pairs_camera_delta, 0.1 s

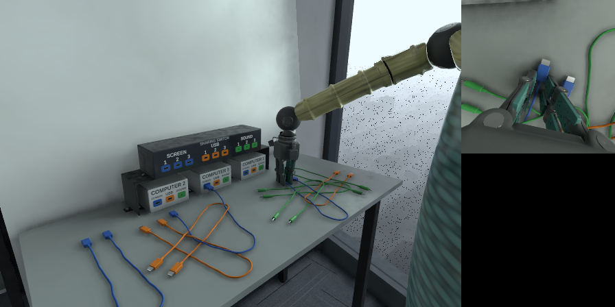R 203 95 1053, 0 94 34, 94 -12 33, 18. Camera 430, -2 -95 -30

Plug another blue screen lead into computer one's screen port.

position x=-1 y=-11 z=-4 rotation rx=-0.1 ry=+0.0 rz=+0.4 grip=-18
